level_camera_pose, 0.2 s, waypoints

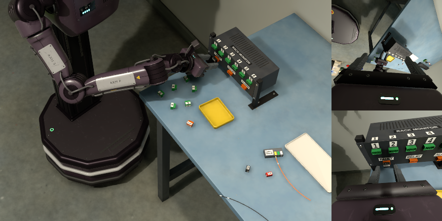R 171 1517 1355, 72 50 49, 56 1 -83, 38. L 172 1247 1587, 14 91 -39, 89 -29 -34, 110. Camera 2387, 0 80 60, 100 0 0
R543879589572550549556501417038 L543812647514591461589471466110

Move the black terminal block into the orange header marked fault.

R540877587572550548555500417038 L543812647515591461590471466110
